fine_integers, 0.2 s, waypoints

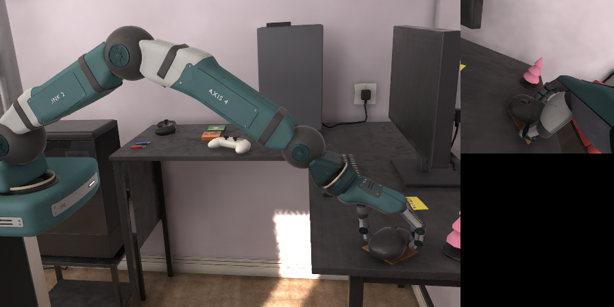R 824 -64 778, 25 19 -95, 90 -40 15, 66, tips 15 4 125, 21 85 125, 4 86 125. Camera 667 -804 1175, -17 94 -30, 99 16 -5
82427,-6422,77830,-25626,-17098,-4904,6609,1503,449,12462,2112,8495,12549,381,8621,12524

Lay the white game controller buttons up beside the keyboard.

82426,-6422,77837,-25608,-17103,-4911,7751,1506,-30,12447,2110,9288,12520,385,9353,12513
